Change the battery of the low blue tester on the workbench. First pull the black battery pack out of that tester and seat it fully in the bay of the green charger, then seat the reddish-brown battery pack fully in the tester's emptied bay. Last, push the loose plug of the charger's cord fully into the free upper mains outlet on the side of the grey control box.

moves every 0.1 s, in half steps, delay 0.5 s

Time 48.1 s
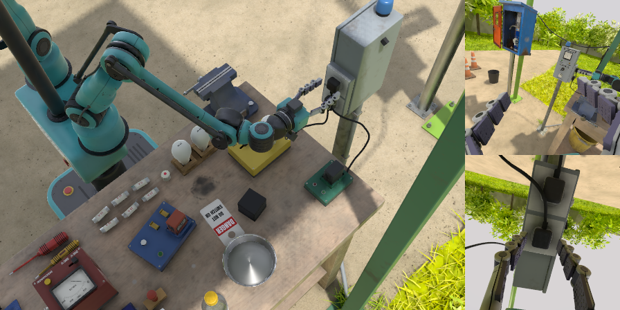C560 R547795468574512566434500575058e417734456 L415760606596512474481457412116e308719533

hold
hold
hold
hold
hold
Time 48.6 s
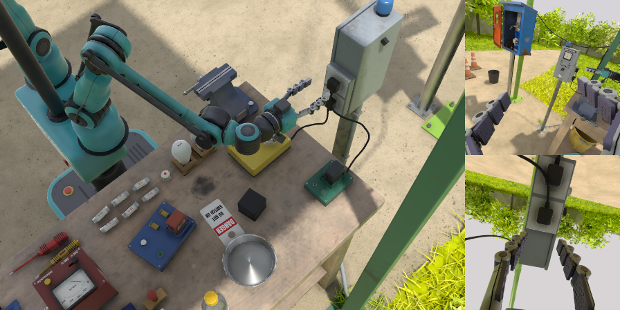C560 R539785461574512566433500575058e407729456 L415760606596512474481457412116e308719534

hold
hold
hold
hold
hold
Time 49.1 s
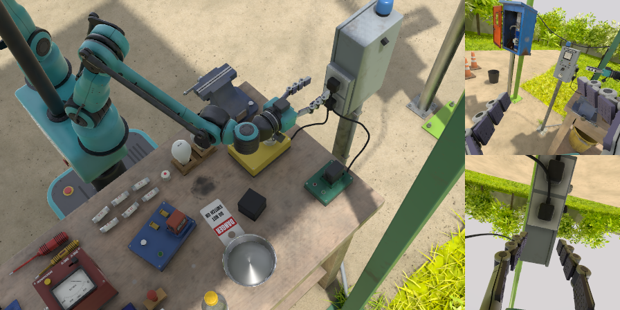C560 R539784461574512566433500575058e407729456 L415760606596512474481457412116e308719534

hold
hold
hold
hold
hold
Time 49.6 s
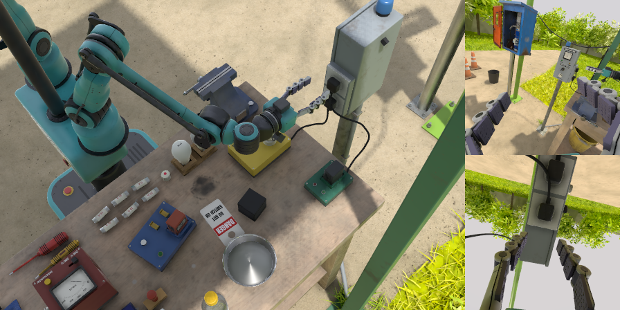C560 R539784461574512566433500575058e407729456 L415760606596512474482457412116e308719533

done
